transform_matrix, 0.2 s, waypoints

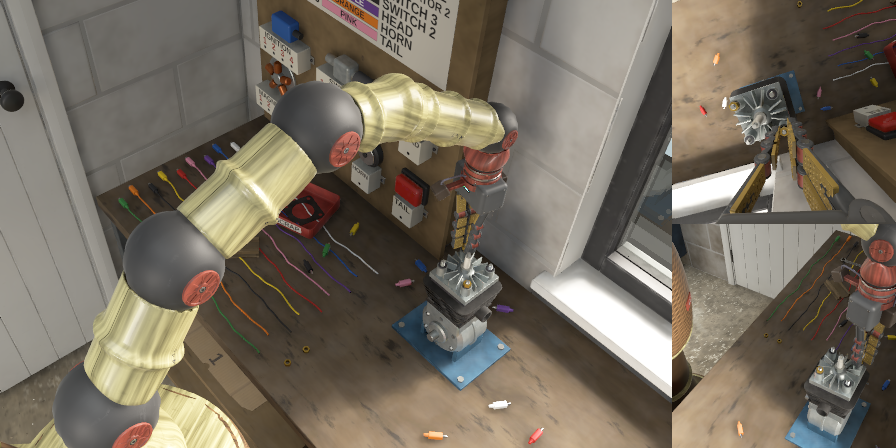R 652 -358 258, 1 0 -100, 72 70 1, 11. Base. Camera -320 -410 1306, 65 21 -73, 32 -95 2
matrix: -0.698 0.716 0.009 0.652 0.716 0.698 -0.002 -0.358 -0.008 0.005 -1.000 0.258; gripper: 0.011
base: 0.000 0.000 0.000

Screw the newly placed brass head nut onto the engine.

matrix: -0.267 0.964 0.007 0.652 0.964 0.267 0.005 -0.357 0.002 0.008 -1.000 0.258; gripper: 0.007
